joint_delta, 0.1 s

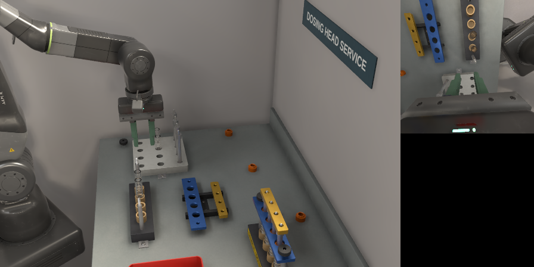R joints 22 9 100 0 72 -77, 352 -189 152, 0 -1 -100, -83 56 0, 31. Torso joints 383. Camera -255 -1082 809, 58 64 -51, 73 -68 -2

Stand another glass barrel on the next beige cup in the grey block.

R425528480504491574500
